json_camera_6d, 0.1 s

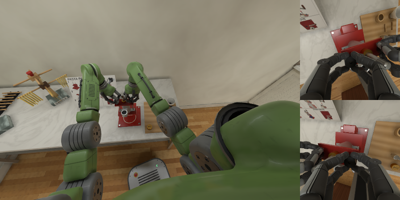R -134 -4 704, -24 59 77, 95 -3 32, 2, tips 19 -9 146, 18 9 146, -18 10 146, -18 -9 146. L -238 4 699, 23 57 79, 95 4 -31, 3, tips 21 9 145, 18 -10 145, -18 -9 142, -18 10 144. Base. Camera 845, 0 -59 -81
{"right": {"position": [-0.134, -0.004, 0.704], "rotation": [-0.215, -0.805, 0.553, 0.947, -0.032, 0.321], "gripper": 0.002, "thumb": [0.019, -0.009, 0.146], "index": [0.018, 0.009, 0.146], "middle": [-0.018, 0.010, 0.146], "ring": [-0.018, -0.009, 0.146]}, "left": {"position": [-0.238, 0.004, 0.699], "rotation": [0.207, -0.822, 0.531, 0.951, 0.042, -0.306], "gripper": 0.003, "thumb": [0.021, 0.009, 0.145], "index": [0.018, -0.010, 0.145], "middle": [-0.018, -0.009, 0.142], "ring": [-0.018, 0.010, 0.144]}, "base": [0.000, 0.000, 0.000]}

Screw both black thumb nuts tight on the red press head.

{"right": {"position": [-0.135, -0.010, 0.699], "rotation": [-0.230, -0.807, 0.544, 0.931, -0.021, 0.363], "gripper": 0.011, "thumb": [0.019, -0.015, 0.146], "index": [0.018, 0.015, 0.146], "middle": [-0.018, 0.016, 0.146], "ring": [-0.018, -0.015, 0.146]}, "left": {"position": [-0.236, -0.002, 0.693], "rotation": [0.186, -0.835, 0.518, 0.942, 0.001, -0.336], "gripper": 0.001, "thumb": [0.021, 0.010, 0.145], "index": [0.018, -0.011, 0.145], "middle": [-0.018, -0.010, 0.142], "ring": [-0.018, 0.011, 0.144]}, "base": [0.000, 0.000, 0.000]}
